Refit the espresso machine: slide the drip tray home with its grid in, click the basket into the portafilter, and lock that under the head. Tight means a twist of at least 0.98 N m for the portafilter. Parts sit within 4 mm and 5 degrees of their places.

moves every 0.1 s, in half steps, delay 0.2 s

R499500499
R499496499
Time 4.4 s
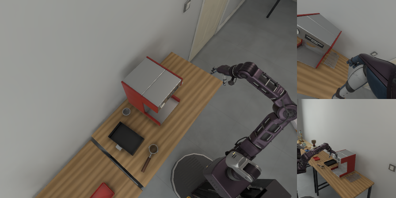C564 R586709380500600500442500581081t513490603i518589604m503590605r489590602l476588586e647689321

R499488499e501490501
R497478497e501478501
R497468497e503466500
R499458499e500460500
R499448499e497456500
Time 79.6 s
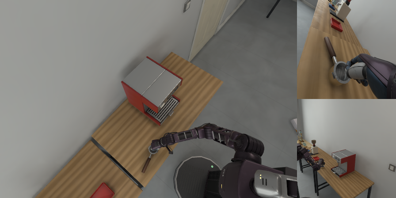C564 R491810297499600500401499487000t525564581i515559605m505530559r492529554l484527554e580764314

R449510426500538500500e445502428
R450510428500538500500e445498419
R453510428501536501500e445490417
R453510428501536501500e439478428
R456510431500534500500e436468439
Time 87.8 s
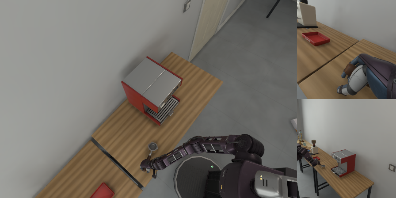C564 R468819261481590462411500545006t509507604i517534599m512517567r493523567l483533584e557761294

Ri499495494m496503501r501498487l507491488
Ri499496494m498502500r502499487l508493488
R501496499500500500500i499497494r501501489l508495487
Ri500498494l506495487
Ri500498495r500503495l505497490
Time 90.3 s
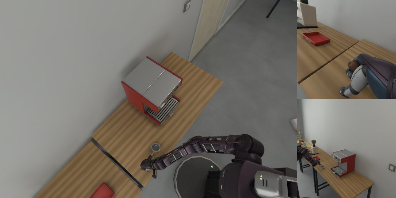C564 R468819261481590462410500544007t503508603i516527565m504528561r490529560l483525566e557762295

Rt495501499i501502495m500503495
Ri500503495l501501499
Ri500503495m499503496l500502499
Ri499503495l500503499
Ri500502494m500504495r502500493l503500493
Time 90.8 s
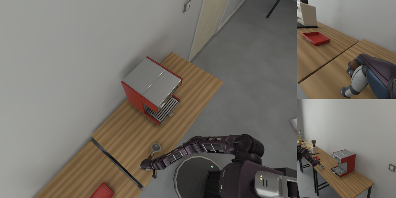C564 R468819261481591462410500544008t500509603i517530560m505529559r490530559l483526565e557761295

Rr503500489l504498490
Ri500502493
Rl502499496
Rr500503494l501499500
Rm499505497
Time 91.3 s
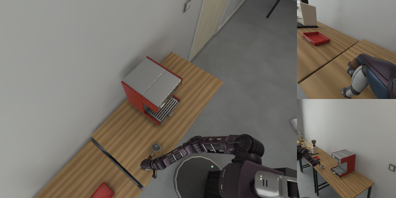C564 R468819261481591462410500544008t498509602i517530557m505529557r493528555l484526557e557761295

Rm498505498
hold
hold
hold
R500484500506500497500
R500470500513500493500
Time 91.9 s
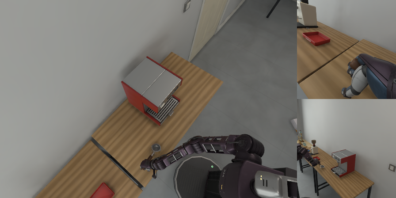C564 R468819261481591462410500544008t498509602i517530557m504530557r493528555l484525557e557761295

R507456510520496492500
R521450524525490492500
R540456548523482494500e517488568
R554470571517476497500e535486592
R561480581513472499500e547482598
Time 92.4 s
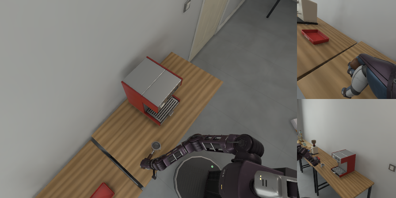C564 R470812264487595473409499542008t498509602i517530556m504530557r493528555l484525558e557760299

R562482582513470499500e552474595
R562482579513472499500e551466590
R562482579513472499500e552458586
R562482579513472499500e552452581
R562482582514472500500e552444578
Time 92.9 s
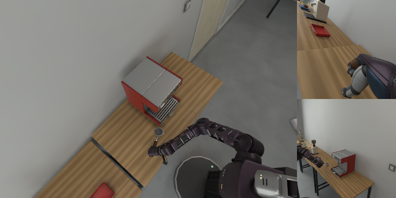C564 R486807285492598482402495519008t498509602i517530556m504530557r493528555l484525558e570755324

R562482582514472500500
R561480581511472500500
R557480582511474500500
R548478588511476500500
R537478593510482499500
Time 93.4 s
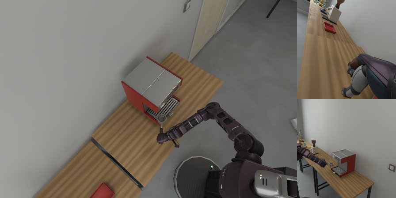C564 R502803308495599490400494492008t498509602i517530556m504530557r493528555l484525558e585740343

R521476598507488499500
R507476595506494500500
R497476591
R496480569
R497484551506498500500
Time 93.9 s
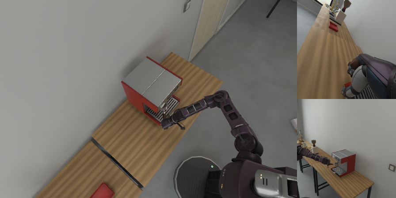C564 R510798333496600494403495478008t498509602i517530556m504530557r493528555l484525558e592724353

R499490527e494490503
R500492508
R500494500
hold
hold
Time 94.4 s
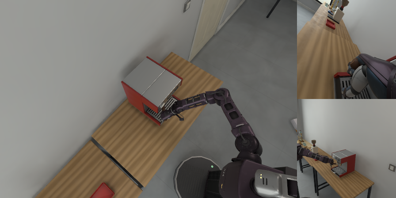C564 R509795345496600495403495477008t498509602i517530556m504530557r493528555l484525558e591720354

R500490494503500506500
R496484490503502508500
R497480489501502510500
R497480489500500508500
R500482494501500504500
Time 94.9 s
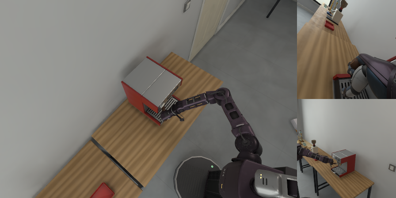C564 R508794344492600495403491478008t498509602i517530556m504530557r493528555l484525558e592720354

R500482497
R501482499
R501482499
R501482499
R501484499
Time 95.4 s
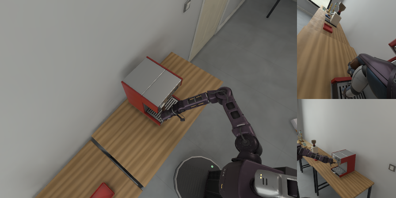C564 R508790343489599494403488478008t498509602i517530556m504530557r493528555l484525558e594718355

R501488499t496501500m502504497
Rt496501499m503504496
hold
hold
R510488499503494500500m500504496
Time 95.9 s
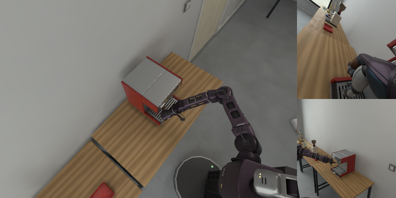C564 R508789343490599494403489478008t495510602i517530557m506530557r493528555l484525558e594718355

R521490499503486500500m499504496
R535490501503478500500
R541490504503472500500
R548490508503468500500
R551490511501464499500
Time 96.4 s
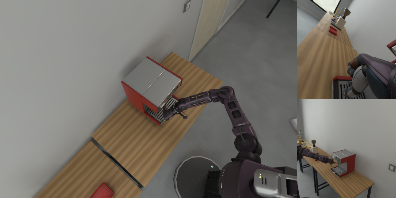C564 R513789344490599493407489466007t494510601i517530557m505530557r493528555l484525558e597717355

R552484516501462499500
R550486518501464501500
R547486521501464501500
R545486525503466500500
R541484524501468501500
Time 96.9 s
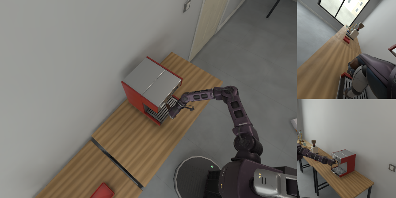C564 R525789349493599490423489437007t494510601i517530557m505530557r493528555l484525558e602717355

R535484524501472501500
R530484521501476501500
R525484520503480500500
R521484516501484501500
R517484511501490501500
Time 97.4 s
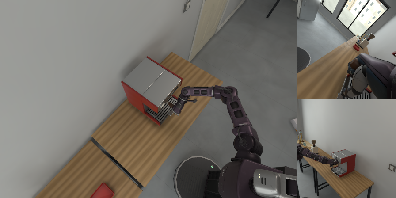C564 R534789355497599489442489419007t494510601i517531557m505530557r493528555l484525558e601718355

R514484508501492501500
R511484506501494501500
R511484506
hold
Rt496501499m499504496
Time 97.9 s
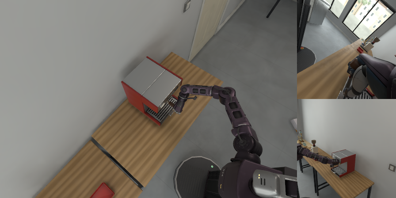C564 R536788357499599489450490414008t494510601i517531558m505530557r493528555l484525558e599719354

hold
R510496504497500506500t498501500i500501496m499502497r500501496
R507494501497502506500t502500501i500500499m500501499r500500498l501500500
R507492499497504503500t503498501i500501501m501501501r500501500l500500501
R507492499499504501500t502496500i500502501m500502501r499502501l499501501
R507494499500502503500t501494500i500503501m500503501l498502502
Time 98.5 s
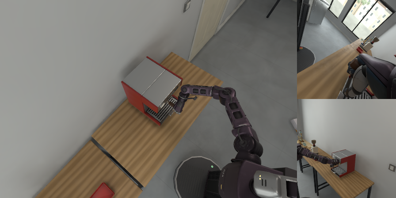C564 R536788357498599489449489415007t492511601i517531558m505530558r493527556l484525558e599719354

R508494497t508482501i501511530m499521531r497518530l499515526
Rt510483502i502538546m499556545r497554545l497558528
R510496496t511487501i501564535m499566537r495568535l495569513
Rt512494500i499554513m499539515r499546515l494560487
R503500494i499522499m500514501r501514499l498516493
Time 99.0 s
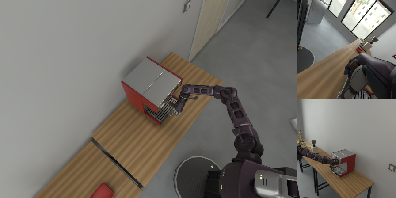C564 R537787357497599489448489415050t501494603i518551600m504560600r489556599l480559593e600718355

Ri499501500r501500501l500498502
R504498493t503499500l500493505
R508496492m500501500r500502500l500496503
R523494480
R537490466
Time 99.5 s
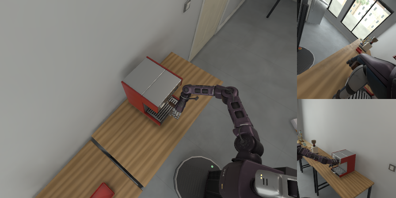C564 R538787356497599488448488415081t512489603i517588605m504589606r489589603l477589585e601718355

R552486453r500501500
R561484445
R566482442
R564482445
R551486455
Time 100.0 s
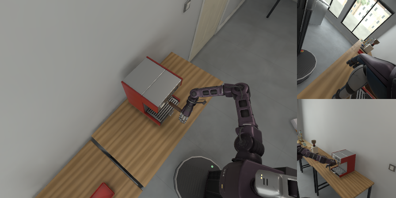C564 R550784346497599489448489416081t512489603i517588605m504589605r489590602l477588586e613709355

R537490466
R518494482
R506498492
hold
hold
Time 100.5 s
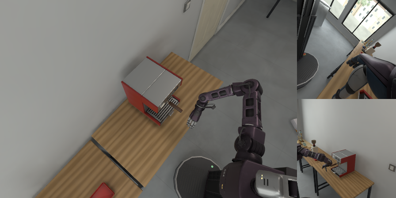C564 R561781337497599489448489416081t512489603i517588605m504589605r489590602l477588586e621698354

hold
hold
R496500499
hold
hold
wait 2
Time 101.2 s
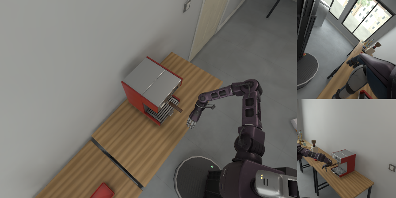C564 R560782337497599488448488416081t512489603i517588605m504589605r489590602l477588586e621699354

hold
hold
hold
hold
hold
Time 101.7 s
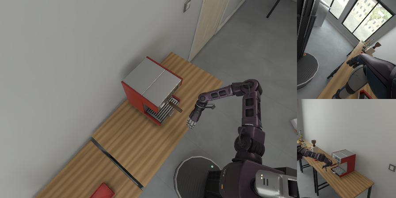C564 R560782337497599488448488416081t512489603i517588605m504589605r489590602l477588586e621699354

hold
hold
hold
hold
hold
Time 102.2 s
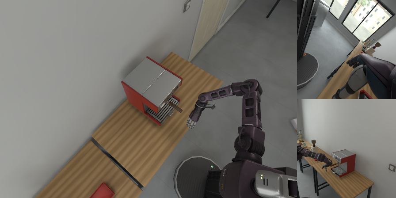C564 R560782337497599488448488416081t512489603i517588605m504589605r489590602l477588586e621699354

done
